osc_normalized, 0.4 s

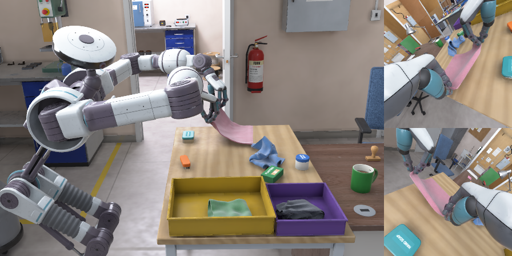R 651 205 130, 7 1 -100, 97 23 7, 0, tips 19 53 152, 32 63 154, 6 61 152. L 707 414 128, 5 -4 -100, -70 72 -6, 0, tips 20 -45 154, 27 -65 155, 6 -64 154. Base. Camera 621 -1490 757, -3 93 -37, 100 2 -3

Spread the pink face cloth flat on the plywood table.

[-0.074, -0.030, -0.025, 0.000, -0.005, 0.066, 1.00, 0.000, 0.000, 0.000, 0.000, 0.000, 0.000, 0.000, 0.000, 0.000, -0.133, -0.022, -0.022, -0.002, 0.004, 0.083, 1.00, 0.000, 0.000, 0.000, 0.000, 0.000, 0.000, 0.000, 0.000, 0.000, 0.000, 0.000, 0.000]
